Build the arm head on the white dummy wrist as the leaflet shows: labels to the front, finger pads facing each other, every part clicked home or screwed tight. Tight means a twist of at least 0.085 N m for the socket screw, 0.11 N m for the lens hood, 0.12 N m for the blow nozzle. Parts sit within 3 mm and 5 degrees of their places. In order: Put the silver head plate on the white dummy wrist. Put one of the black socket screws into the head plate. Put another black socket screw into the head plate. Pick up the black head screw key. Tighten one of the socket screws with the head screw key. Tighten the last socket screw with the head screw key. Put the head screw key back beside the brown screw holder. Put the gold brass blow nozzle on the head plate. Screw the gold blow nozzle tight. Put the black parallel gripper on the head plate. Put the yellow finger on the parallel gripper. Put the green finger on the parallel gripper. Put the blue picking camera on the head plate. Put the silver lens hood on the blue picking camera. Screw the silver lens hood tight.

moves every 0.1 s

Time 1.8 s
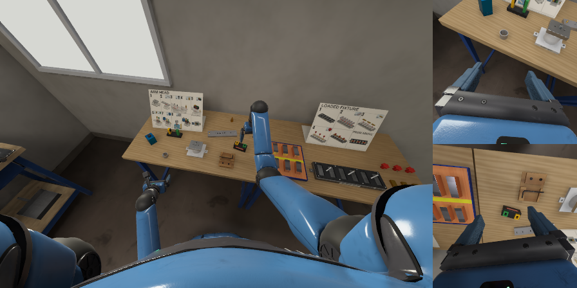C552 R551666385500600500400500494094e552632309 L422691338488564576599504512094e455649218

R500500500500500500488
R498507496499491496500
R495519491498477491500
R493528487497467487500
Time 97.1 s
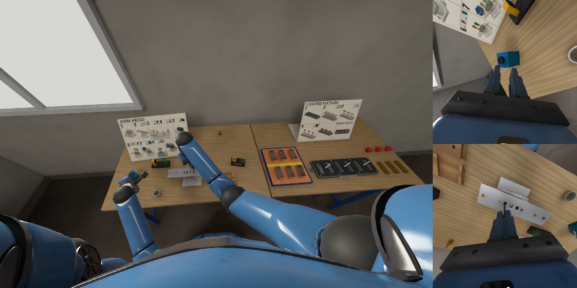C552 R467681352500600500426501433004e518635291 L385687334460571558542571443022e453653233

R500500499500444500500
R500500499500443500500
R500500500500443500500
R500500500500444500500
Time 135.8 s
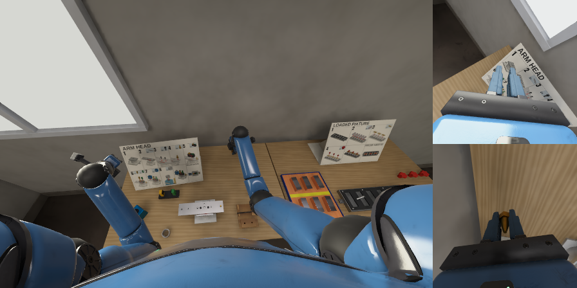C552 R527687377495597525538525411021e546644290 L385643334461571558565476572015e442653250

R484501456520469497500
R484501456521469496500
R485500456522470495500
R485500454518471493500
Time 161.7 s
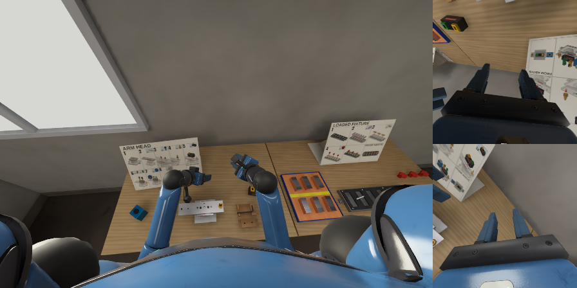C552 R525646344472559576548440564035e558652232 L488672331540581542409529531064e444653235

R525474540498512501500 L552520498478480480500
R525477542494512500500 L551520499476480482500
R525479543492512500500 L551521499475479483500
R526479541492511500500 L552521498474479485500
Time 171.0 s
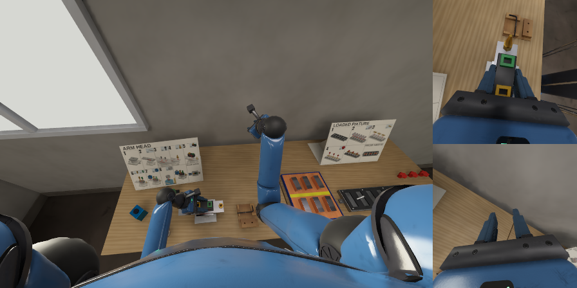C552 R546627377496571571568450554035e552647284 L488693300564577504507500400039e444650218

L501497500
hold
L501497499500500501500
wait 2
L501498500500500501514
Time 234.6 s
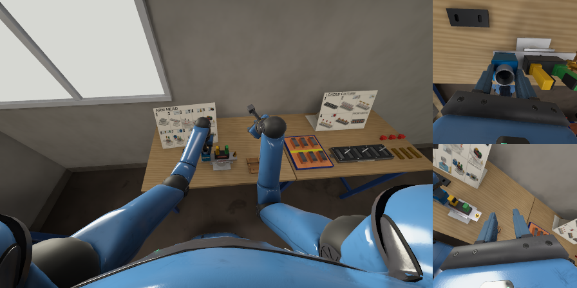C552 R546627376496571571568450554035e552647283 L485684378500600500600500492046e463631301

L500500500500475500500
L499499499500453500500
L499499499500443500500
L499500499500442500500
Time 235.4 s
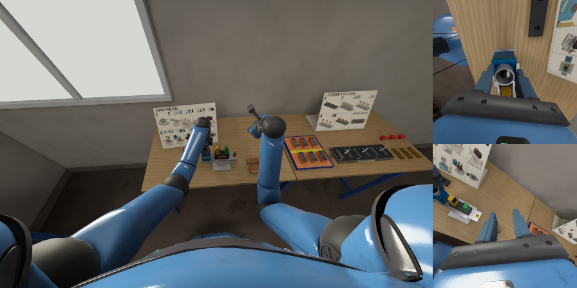C552 R546627376496571571568450554035e552647283 L485684377499600500507500600046e463631301

L500500499500441500500
L500500499500441500500
L500500499500442500500
L501499500500442500500
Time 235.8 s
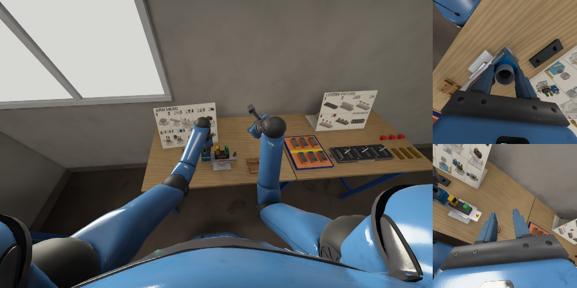C552 R546627376496571571568450554035e552647283 L485684377500600500427500568046e463631301

L501499500500441500500
L501500500500441500500
L500500499500442500500
L500499500500442500500
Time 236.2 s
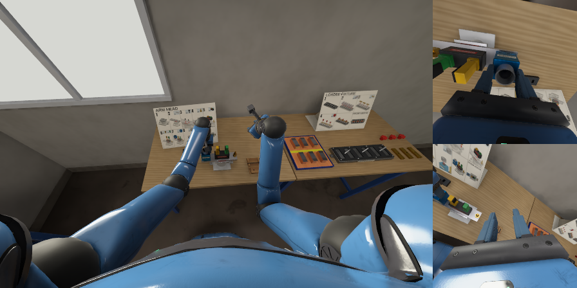C552 R546627376496571571568450554035e552647283 L485684377500600499400500497046e463631301

L500500500500441500500
L501500500500441500500
L501500500500441500500
L500499500500445500477
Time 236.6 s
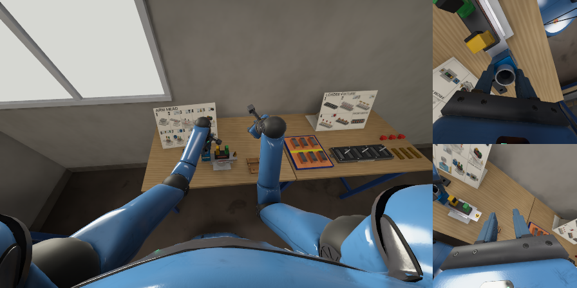C552 R546627376496571571568450554035e552647283 L485684377500600499448499414046e463630301

L500500500500466500500
L500500500
hold
L500499500501500500500
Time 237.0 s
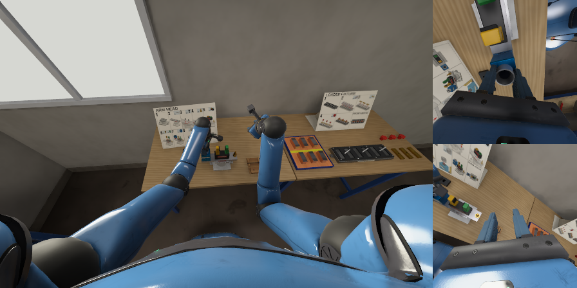C552 R546627376496571571568450554035e552647284 L485684377500600499466499406036e463630301

hold
hold
hold
L500499500500525500500
L500499500500549500500
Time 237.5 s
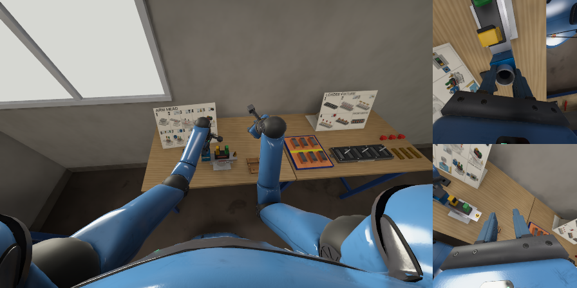C552 R546627376496571571568450554035e552647284 L485684377500600499453500412036e463631301

L500499500500557499500
L500499500500558499500
L500499500500559500500
L500499501500559500500
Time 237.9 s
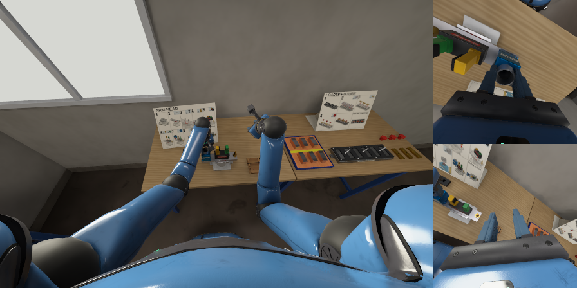C552 R546627376496571571568450554035e552647283 L485684377500600499402500480036e463631301

L500499501500558500500
L500499501500558500500
L500499501500559500500
L500499501500559500500
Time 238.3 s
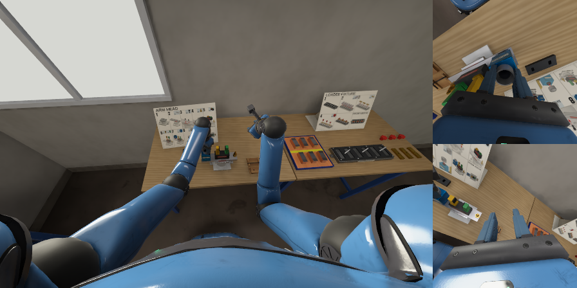C552 R546627376496571571568450554035e552647284 L485684377499600499423500563036e463630301

L500499501500558499500
L500499501500558499500
L501499501500559500500
L501499501500559500500
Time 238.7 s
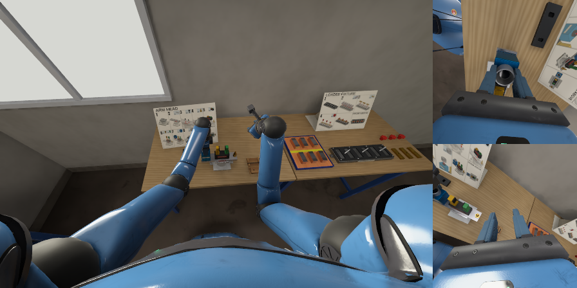C552 R546627376496571571568450554035e552647284 L485684377499600500500500600036e463631301

L501499501500558499500
L501499500499556500500
L501499500499546500500
L501499500500534500500
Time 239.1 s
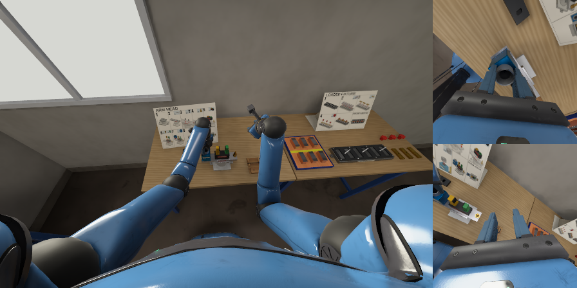C552 R546627376496571571568450554035e552647283 L485684377499600500567500574036e463631301

L501499500500529500500
L501499500499526500500
L500499500499516500500
hold
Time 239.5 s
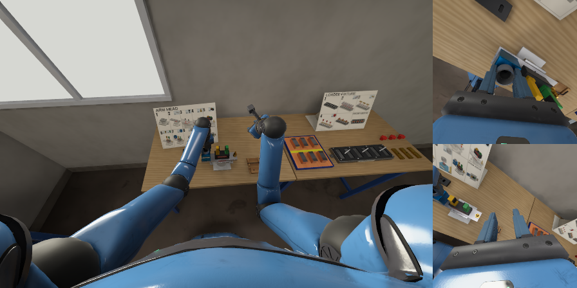C552 R546627376496571571568450554035e552647284 L485684378500600500591500541036e463631301

L500499500500502500500
hold
L501499500500502500512
hold
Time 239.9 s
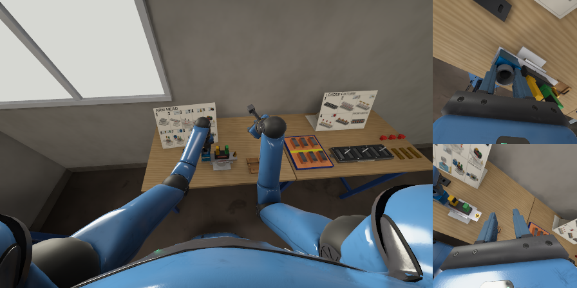C552 R546627376496571571568450554035e552647283 L485684378500600500592500540037e463631301

hold
L500500499
L500500499
L499495499
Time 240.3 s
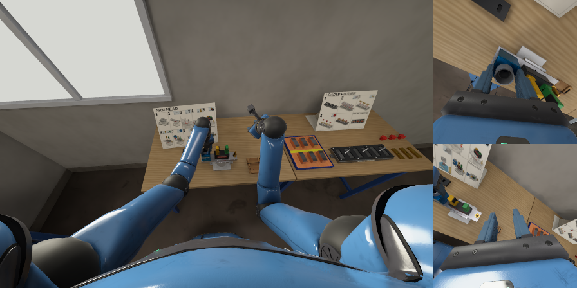C552 R546627376496571571568450554035e552647283 L485683377500600500592500539048e463631301

L499490500
L500486500
L500483499501500500500
L498480498504499499500
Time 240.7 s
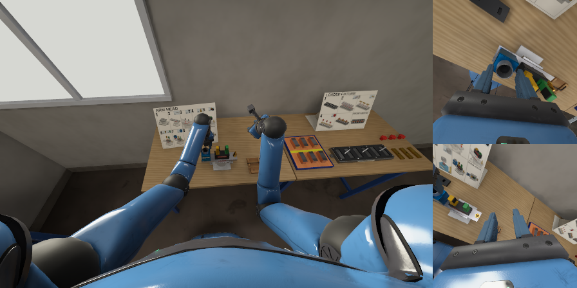C552 R546627376496571571568450554035e552647283 L485677377500600502592499539048e463630301

L494478496509499498500
L490479493516498497500
L487483489521498495500
L485484488523498494500
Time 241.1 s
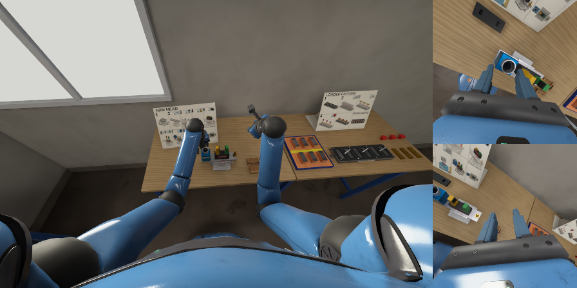C552 R546627376496571571568450554035e552647283 L480668374506596527590484539048e459640289

L485483489524498494500
L485483489524498495500
L486483489523497495500
L488485491520498495500
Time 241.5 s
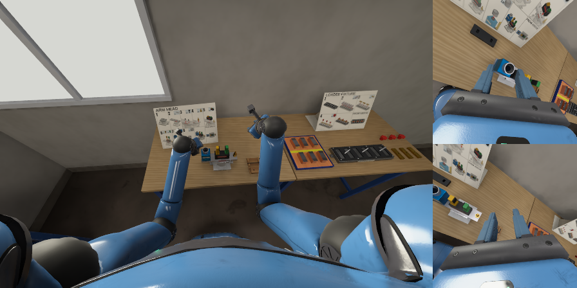C552 R546627376496571571568450554035e552647284 L474661369512580558587463533048e452650268

L491488493516499496500
L494492495511499498500
L497495497506499499500
hold
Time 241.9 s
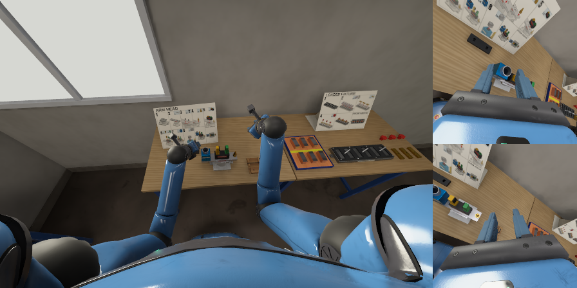C552 R546627377496571571568450554035e552647284 L472657368513571569585456529048e449652258

L499500500
hold
L500500500
hold
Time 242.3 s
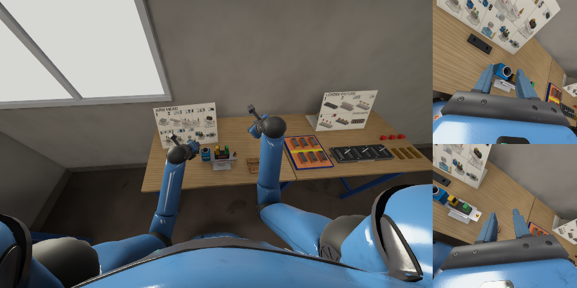C552 R546627376496571571568450554035e552647283 L472658367513571569585456529048e449652257

hold
hold
hold
hold
